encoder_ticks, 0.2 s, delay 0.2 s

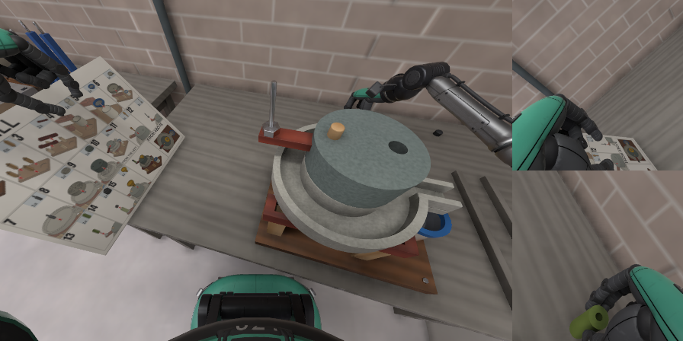R joints 68 53 -50 77 68 -59 -1, 665 -332 78, 0 0 -100, 96 28 0, 19, tips 14 28 124, 25 62 126, 6 62 125, -10 40 61, -21 40 56. L joints 18 58 35 129 82 -88 1, 449 329 295, 23 -11 -97, -88 41 -26, 13, tips 15 -27 124, 15 -68 125, 7 -43 74, -10 -40 66, -22 -39 59. Torso joints 160. Base. Head 0 42. Camera 182 0 468, 56 0 -83, 0 -100 0
2826,2648,1485,2927,2820,1379,2041,19,14,28,124,25,62,126,6,62,125,-10,40,61,-21,40,56,2252,2705,2448,3514,2986,1052,2061,13,15,-27,124,15,-68,125,7,-43,74,-10,-40,66,-22,-39,59,160,0,0,2048,2047,2527

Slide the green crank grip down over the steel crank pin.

2923,2663,1507,2968,2907,1244,1966,5,17,46,119,22,51,122,6,55,122,-10,41,57,-21,41,53,2249,2703,2447,3514,2983,1053,2059,14,15,-27,124,15,-67,126,7,-43,74,-10,-40,66,-21,-39,59,161,0,0,2048,2049,2527
